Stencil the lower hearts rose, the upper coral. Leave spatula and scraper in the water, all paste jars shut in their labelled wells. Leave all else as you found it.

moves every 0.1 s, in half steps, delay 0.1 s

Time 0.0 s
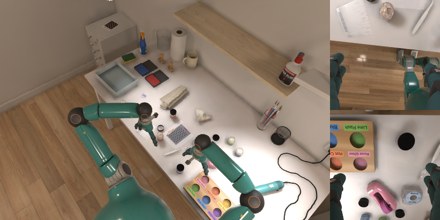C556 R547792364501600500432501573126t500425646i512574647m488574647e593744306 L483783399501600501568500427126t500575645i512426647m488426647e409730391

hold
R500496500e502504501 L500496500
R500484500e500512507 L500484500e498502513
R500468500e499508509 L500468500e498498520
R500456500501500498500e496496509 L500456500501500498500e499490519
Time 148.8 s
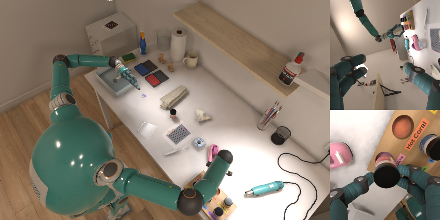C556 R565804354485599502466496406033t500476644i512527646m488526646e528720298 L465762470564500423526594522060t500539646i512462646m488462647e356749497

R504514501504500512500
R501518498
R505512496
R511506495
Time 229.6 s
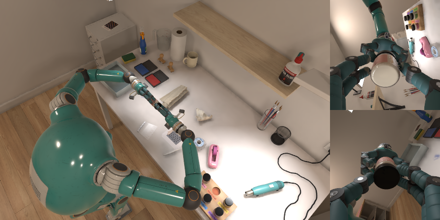C556 R497763432436500577538587532032t500476645i512525646m488526646e534760311 L491763440564500423526594522046t500532645i512469646m488469646e381775495

Lt500495500i500505500m500505500
Lt500495500i500505500m500505500
Lt500501500i500505500m500505500
Lt500501500i500504500m500505500
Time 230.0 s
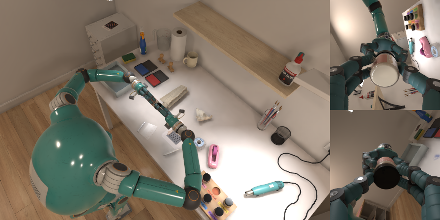C556 R497763432436500577538587532032t500476645i512525646m488525646e534760311 L491763440564500423526594522036t500527646i512475646m488475646e381775495

Li500504500m500499500
Li500504500m500499500
Li500504500
Lt500498500i500501500m500501500
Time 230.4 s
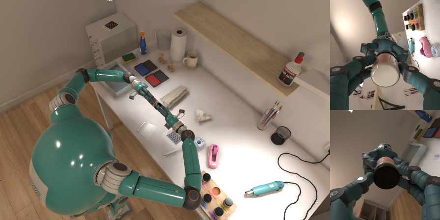C556 R497763432436500577538587532032t500476645i512525646m488526646e534760311 L491763440564500423526594522034t500529646i512479647m488475647e381775495

Lt500489497i500507498m500509498
Lt500483495i500511496m500513496
Lt500483494i500513495m500513496
Lt500481493i500515495m500515495
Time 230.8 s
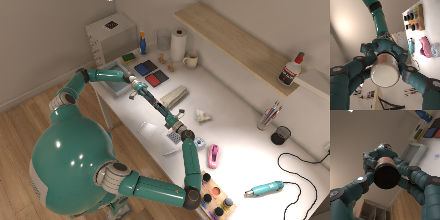C556 R497763432436500577538587532032t500476645i512525646m488526646e534760311 L491763440564500423526594522030t500526645i512480646m488477646e381775495

Lt500478491i500517493m500517494
Lt500478492i500517494
hold
hold
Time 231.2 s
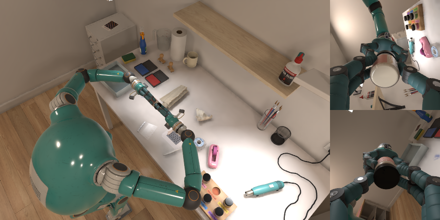C556 R497763432436500577538587532032t500476645i512525646m488526646e534760312 L491763440564500423526594522029t500525645i512481646m488477646e381775495

R502500501477500530500 L502500501526500469500
R502500501451500561500 L502500501551500440500
R502500501441500571500 L502500501559500429500
R502498501440500573500 L502498501560500427500
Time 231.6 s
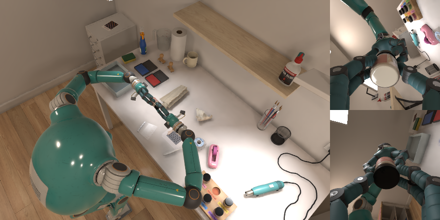C556 R497763432436500577511599510032t500476645i512525646m488525646e535758312 L492763440564500423551575542029t500525645i512481646m488477646e381778493

R502500501440500573500e505460506 L503498499560500427500e510542478
R502500501439500572500 L503498499560500427500
R501500503439500572500 L503498499560500427500
R499502502440500573500 L501496498560498427500
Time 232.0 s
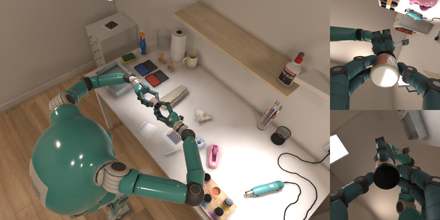C556 R498762433435500576459585466032t500476645i512525646m488525646e536750313 L492763440564500423576513563029t500525645i512481646m488477646e384787489

R499502502440502573500 L501496498560498427500t500476490i500518493m500519493
R499502502439500572500 L501496498560500427500t500473488i500521492m500522492
R501502503440500573500t500531485i500475491m500474491e502468511 L501496498560500427500t500470486i500523491m500524491
R501504503444502568500 L499498497558500430500t500469485i500524490m500525490
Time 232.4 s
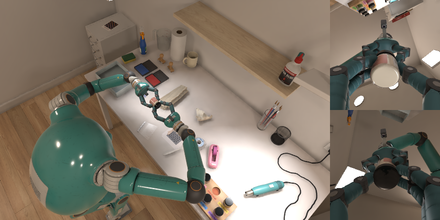C556 R497763433435500576427529438032t500476645i512525646m488525646e536745314 L492762440564500423564446554029t500525645i512481646m488478646e386793484

R501504503455502552500 L499498497545500446500
R503504502468502536500 L498496496530500463500
R503502502475502529500 L499496497522500471500
R503502502478502529500 L499496494521500473500
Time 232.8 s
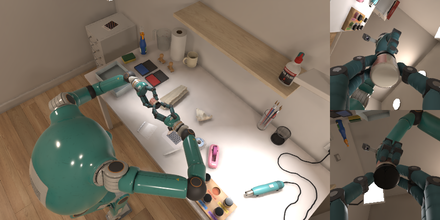C556 R497763433435500576425482436033t500476645i512525646m488526646e537740316 L492762440565500424538413532029t500525644i512480646m488478646e388797481

R502504501476502527500 L499498494522500471500
R501502503477500526500 L498498496522500471500
R501502503486500517500 L499498497515500481500
L499498497
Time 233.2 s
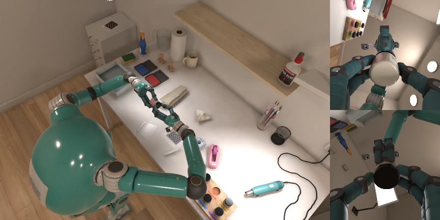C556 R498763433435500576430460440033t500476645i512525646m488526647e537739317 L492762440565500424521404519029t500525644i512478646m488478646e389799479

hold
hold
hold
hold
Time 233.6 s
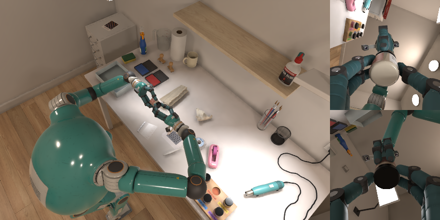C556 R498763433435500576430459441033t500476645i512525646m488526647e537739317 L492762440565500424521404518029t500525644i512478646m488478646e389799479

hold
hold
Lt500470486m500524491
Lt500475489i500521492m500518493
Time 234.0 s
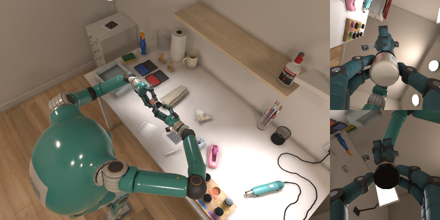C556 R498763433435500576430460441033t500476645i512525646m488526647e537739317 L492762440565500424521404518029t500525644i512478646m488478646e389799479

Lt500493498i500504498m500503499
Lt500510501i500488500m500488501
Lt500515501i500486500m500483501
Lt500517501i500485500m500482501
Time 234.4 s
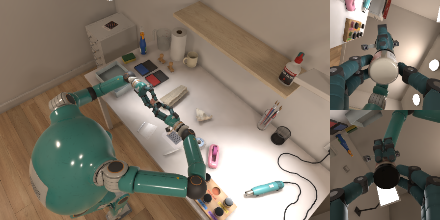C556 R498763433436500576431458441032t500476644i512525646m488526647e537739317 L492762440565500424520404517038t500528645i512472646m488473646e389799479

R498498499499500502500 Lt500509500i500491500m500491500
Lt500502500i500497500m500497500
hold
L487500515i500501500m500501500
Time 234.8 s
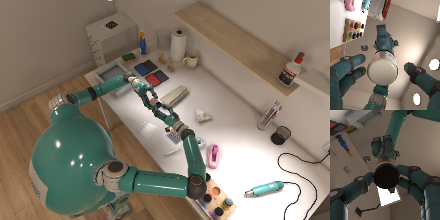C556 R498763433436500576431457442032t500476644i512525646m488526647e537739317 L492762439565500424520403517062t500540645i512461646m488461647e390799479

L468500539499500502500e476504503
R511498484 L457502553483500522500e460496512
R527498460e494482467 L454502553459502549500e449480521
R550500435498498489500 L457500548441500569500
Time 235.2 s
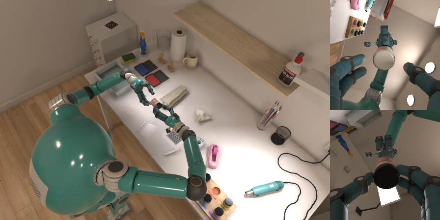C556 R499763432435500576431457442032t500476644i512525646m488526647e536738316 L486762446565500424526406522061t500539645i512461647m488462647e384799480

R568508415493496475500 L466502539433500580500
R575518406486492464500 L469502535429502585500
R578522403483488454500 L470500533429500585500
R580524405480486448500 L469502535429500585500
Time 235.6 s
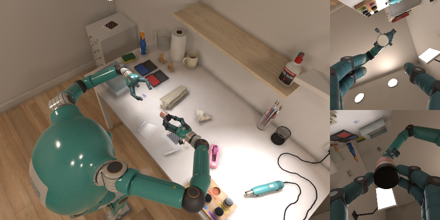C556 R514766412434519573425468441032t500476644i512525646m488526647e532730303 L477762456564500423571464560061t500539645i512462647m488462647e373791486

R581526407480486445500 L469502535428500584500
R582528406478488444500 L470502533427500586500
R580528405478488444500 L470502533428500587500
R580526405479484446500e481482475 L471502531432502582500
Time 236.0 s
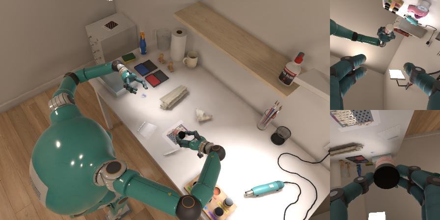C556 R532773391443554562423491437032t500476644i512525646m488526647e527724293 L471762464565500424568545557061t500539645i512462647m488462647e363780491

R579526406476478450500e487484487 L474502531437502573500
R579528409472474452500e493488495 L480500525449500560500
R579528409470472455500 L486498517466500542500
R578528408469470457500 L492502509481500524500
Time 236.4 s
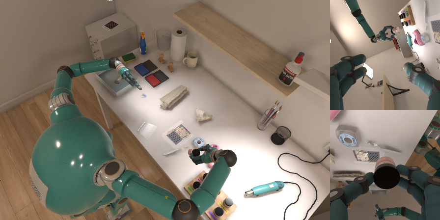C556 R550779370460582542433506426032t500476644i512525646m488526647e524721289 L466762470564500424533591527061t500539645i512462647m488462647e357769494

R578528408468470459500
R579530409468470459500 L500500500499500502500
R578530411469468457500
R567542420473472462500
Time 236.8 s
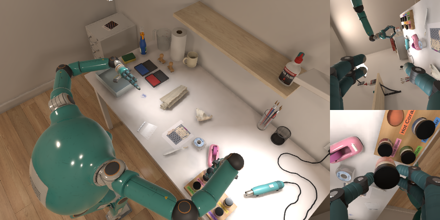C556 R568786349482597515453505412032t500476644i512525646m488526647e524721289 L465763470565500424526594522061t500539645i512462647m488462647e356766494

R552558439479480471500
R532566464486488481500
R512562489494494491500 L500500500
R502540501
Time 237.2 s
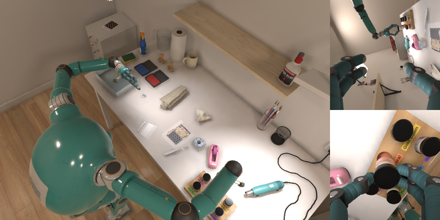C556 R578798337500600500465500406032t500476644i512525646m488526647e523723288 L465763470564500424526594522061t500539645i512462647m488462647e356766494

R499516502
hold
hold
R504508501501500513500
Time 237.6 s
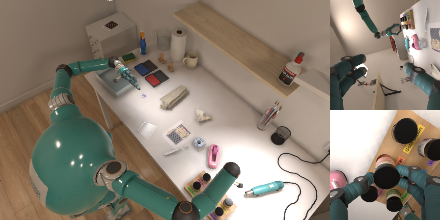C556 R578802338500600500466500406032t500476644i512525646m488526647e524724288 L465763470564500424526594522061t500539645i512462647m488462647e356766494

R508518503503500524500e524510539
R508522503505500528500e527512545
R508518503506500523500
R504520501503500514500
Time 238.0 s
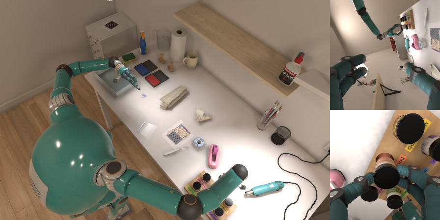C556 R579806338484599503466497406032t500476644i512525646m488526647e528726295 L465763470564500424526594522061t500539645i512462647m488462647e356766494

R503520499
R507514497
R509506497
R502504501498500492500
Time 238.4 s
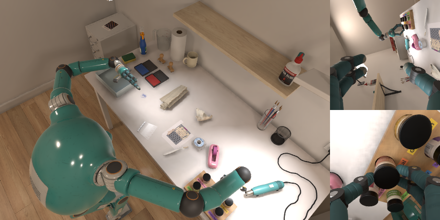C556 R580809338480598503466496406032t500476644i512525646m488526647e530728299 L465763470564500424526594522061t500539645i512462647m488462647e356766494

R493504503494500484500
R488506504492500480500
R488508504494500481500
R491510503
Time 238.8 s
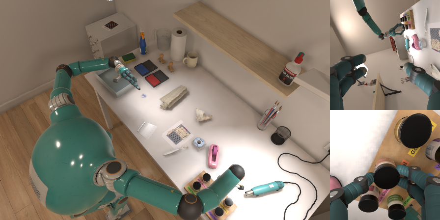C556 R579811339491600499466496406032t500476644i512525646m488526647e529727296 L465763470564500424526594522061t500539645i512462647m488462647e356766494

R496510502499500497500
R497510501
R498508499
hold
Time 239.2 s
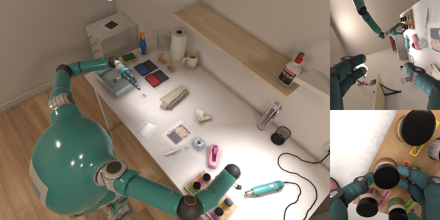C556 R578813339494600499466497406032t500476644i512525646m488526647e528726294 L465763470564500424526594522061t500539645i512462647m488462647e356766494

hold
R500504500
hold
Rt500523491i500480494m500480494 L500500500503502499500t500504500i500496500m500496500
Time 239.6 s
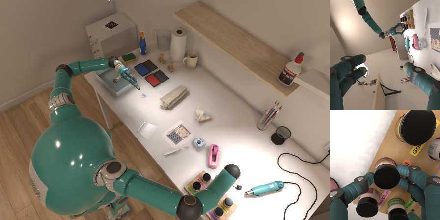C556 R578813339494600499466497406032t500476644i512525646m488526647e528726294 L465763470564500424526594522061t500539645i512462647m488462647e356766494

Rt500508498i500493499m500493499 L506504499516504491500t500513500i500488500m500487500
Rt500499500i500501500m500501500 L509510497532506481500t500518500i500482500m500482500
Rt500498500i500502500m500502500 L516518494554512467500
R501506498t500497500i500503500m500503500 L522522493573516458500
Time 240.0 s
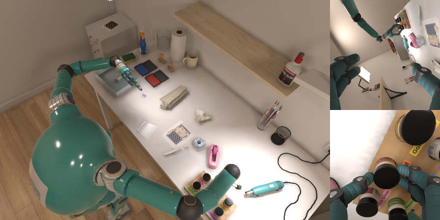C556 R578813339494600499466497406036t500474645i512527647m488527647e528726294 L466764470562507422537586537088t500553646i512448647m488448647e358767494

Rt500497500i500503500m500504500 L526524491584520451500
Rt500489501i500509500m500509500 L524526490588524449500
Ri500507500m500507500 L524528490587532448500
R500494500 L525528488586540450500
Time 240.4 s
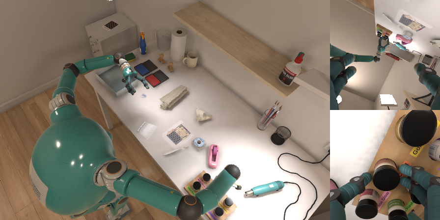C556 R578813339494600498466497406049t500467645i512533647m488534647e528727294 L471771468557535425568531566097t500558645i512443647m488444647e365766496

R500472500i500502500 L527528489584548451500
R498442503500498500500 L525528488582554455500
R490414515500496500500 L525528488579558459500
R479400534500492500500 L525528488577564463500
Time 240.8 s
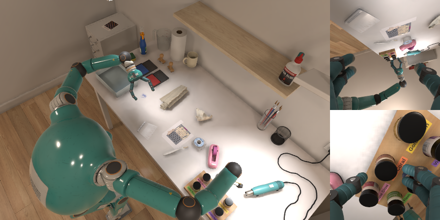C556 R577805339494600499467497406057t500462646i512536647m488536647e527725293 L477777466547561436588467534097t500558645i512443647m488444647e377765498

R459420567501482498500 L527528489573572465500
R443452594501474498500e506480523 L527528489568578469500
R435470606501472498500 L527528489563582475500
R432472609501472498500 L525528488562584480500
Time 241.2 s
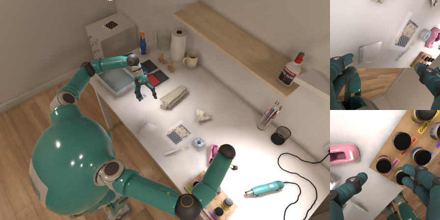C556 R567790355496600498481498402057t500462646i512536647m488536647e526721294 L482784464533581452575446462097t500558645i512443647m488444647e391764498

R431474608501470498500 L526528486557590484500
R431474608502470497500 L526530486554594489500
R435474606504472498500e516480569 L525530488547596496500
R438476601503474499500 L525530488542598502500
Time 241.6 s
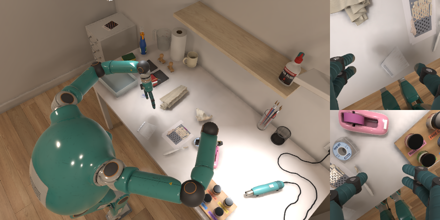C556 R552784378499600499503499400057t500462646i512536647m488536647e530718305 L487791462516595473523470407097t500558645i512443647m488444647e407760495

R450480580501478498500 L525528488538594504500
R464488556501484498500 L522526489533584505500e555468477
R482492526 L516518491524564504500e537468484
R494498508502498501500 L509512494516542501500
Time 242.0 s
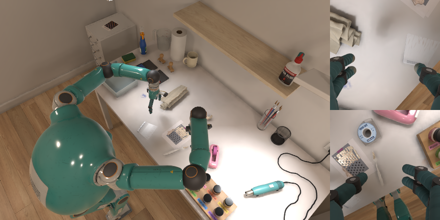C556 R542780394501600499517499402057t500462646i512536647m488536647e532715319 L492797460501600495460495408097t500558645i512443647m488444647e422754489

L505506496509522501500
hold
hold
hold
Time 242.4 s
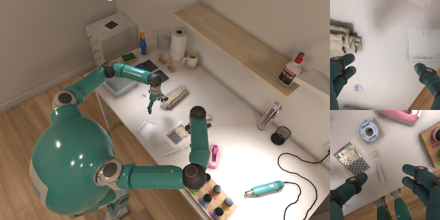C556 R542780394500600500518500402057t500462646i512536647m488536647e532715320 L493798459500600500447500415097t500558645i512443647m488444647e425752487

B496499500
B485494499
B471489499
B458484499
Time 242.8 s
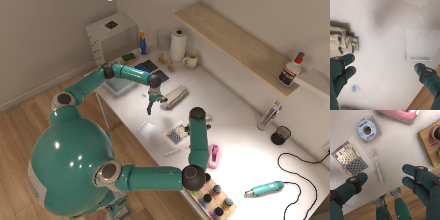C556 R541780393500600499517499402057t500462646i512536647m488536647e531715317 L492799458500600500447499415097t500558645i512443647m488444647e424752485

B452482498
B453482498
B461485499
R502502504 B474490499
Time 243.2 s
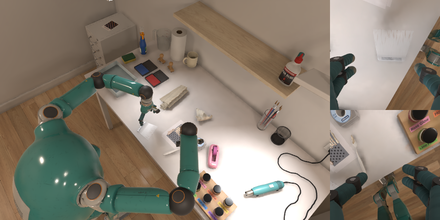C556 R529780370500600500517500401057t500462646i512536647m488536647e521715298 L481798436500600500447500415097t500558645i512443647m488444647e414752467

B490496500
hold
hold
hold
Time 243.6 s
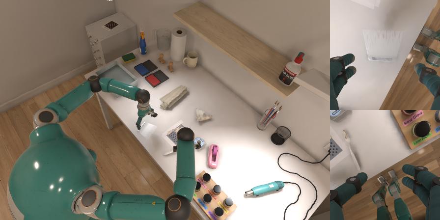C556 R527780366500600500517500401057t500462646i512536647m488536647e517715292 L478798432500600500447500415097t500558645i512443647m488444647e411752460

hold
hold
hold
hold
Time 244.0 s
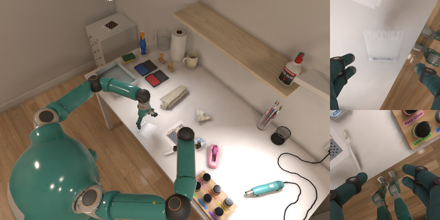C556 R527780367500600500517500401057t500462646i512536647m488536647e517715292 L479798432500600500447500415097t500558645i512443647m488444647e411752461

L495524504t500501500i500499500m500498500
L490550508
L487574515501498498500m500499500
L487584515t500501500i500499500
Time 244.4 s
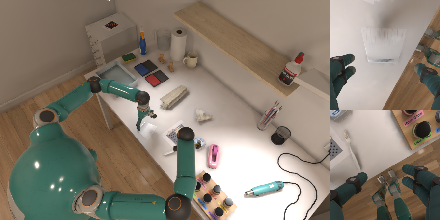C556 R527780367500600500517500401057t500462646i512536647m488536647e517715292 L477805434500600500447500415099t500558645i512443647m488442647e409755461

L489576509
L494560505
L499542502
L500528500
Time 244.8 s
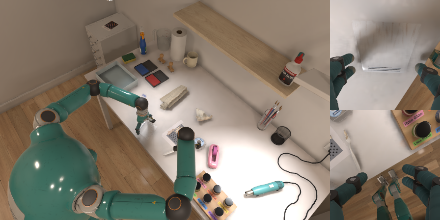C556 R527780367500600500517500401057t500462646i512536647m488536647e517715292 L476821436500600501448501415100t500559645i512442647m488442647e406763462

L500514500
L500504500
hold
hold
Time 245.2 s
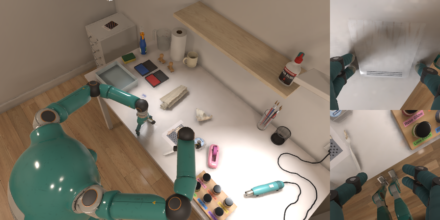C556 R527780367500600500517500401057t500462646i512536647m488536647e517715292 L476823436501600501448501415100t500559645i512442647m488442647e406764461

L500504500
L500508500
hold
hold
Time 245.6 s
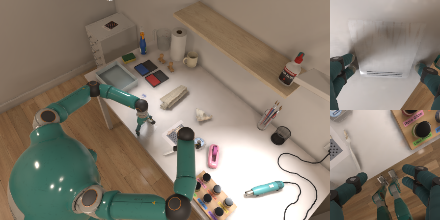C556 R527780367500600500517500401057t500462646i512536647m488536647e517715292 L476823436501600501448501415100t500559645i512442647m488442647e405764461

L500504500t500495500i500504500m500504500
L500502500t500494500i500505500
L500500500m500505500
L498500499500496500500i500506500m500505500
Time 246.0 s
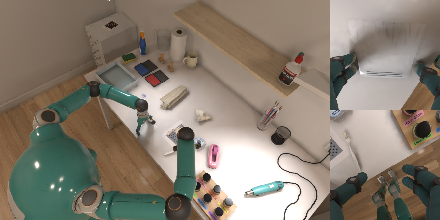C556 R527780367500600500517500401057t500462646i512536647m488536647e517715292 L476823436501600501448501415094t500556645i512445646m488444647e406764461

L496502492500484500500i500506500m500505500
L491502484500470500500t500498500m500505500
L488502479500458500500t500498500
L484500477500450500500t500499500i500501500
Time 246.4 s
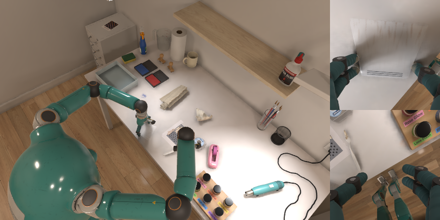C556 R527780367500600500517500401057t500462646i512536647m488536647e517715292 L474823434501600501462501407087t500553645i512450646m488450646e405765461

L485500475502448501500t500498500i500504500
L485500475502450501500t500496501i500506501m500504501
L487500477500450500500i500505501
L484502477500448500500t500494500i500506500m500506500
